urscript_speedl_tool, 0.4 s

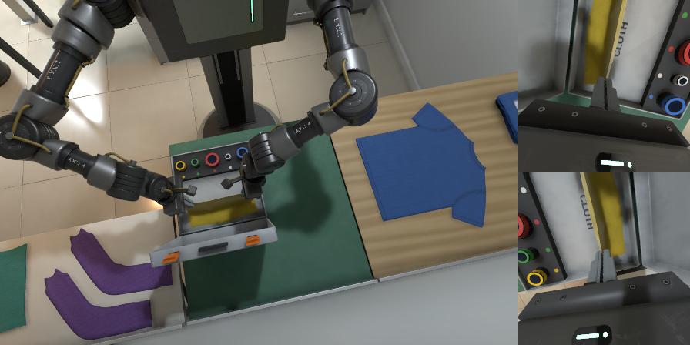R -241 923 174, 28 96 -7, 20 -13 -97, 2. L -56 924 213, -23 96 -17, -21 12 97, 2. Base. Camera 1008, -1 96 29, 100 1 0

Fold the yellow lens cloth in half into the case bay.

speedl(in_tool([-0.023, -0.132, 0.089, 0.18, 0.00, 0.05]), a=5) # right
rq_move(251) # right
speedl(in_tool([-0.024, 0.131, 0.087, -0.18, -0.01, -0.03]), a=5) # left
rq_move(250) # left
set_base([0.000, 0.000, 0.000])
